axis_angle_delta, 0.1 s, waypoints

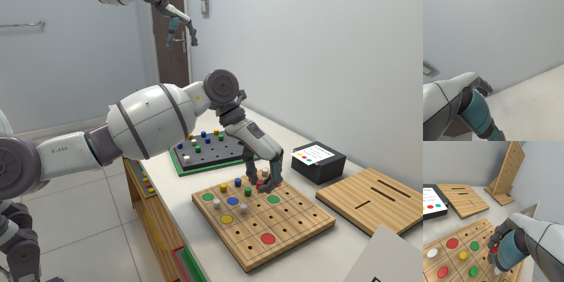R 610 -722 103, 0 2 -100, 18 -98 -1, 8, tips 22 44 152, 34 72 154, 8 75 154. L 879 -3 341, 0 0 -100, -100 0 0, 119, tips 22 14 152, 30 -130 154, 6 -130 154. Camera 174 -1078 512, 55 69 -47, 77 -64 -3

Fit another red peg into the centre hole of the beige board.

right position: 0.0 -0.3 -1.1; rotation: -0.78 -0.43 0.45 0.5; gripper: 0.0; thumb: 0.1 1.3 -0.4; index: -0.2 -0.5 -0.2; middle: 0.0 -0.8 -0.3
left position: 0.0 0.0 -0.1; rotation: 0.13 0.99 -0.08 0.1
